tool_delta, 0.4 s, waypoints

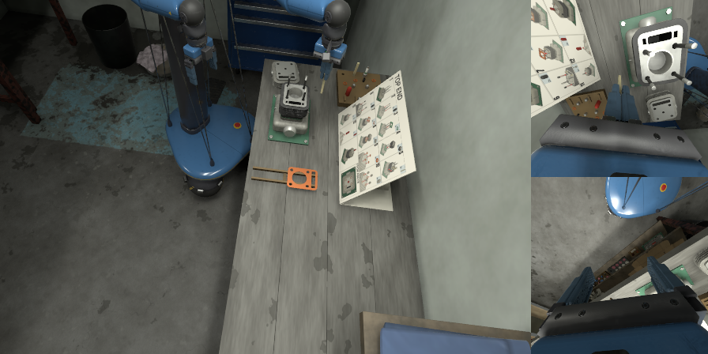R -154 853 930, 8 99 -6, 59 0 80, 94. L 276 812 914, 6 100 -6, -88 8 48, 5. Base. Camera 1046, 7 86 51, 100 -8 0

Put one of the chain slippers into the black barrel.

R500500500 L588528491492496455496 B500500500
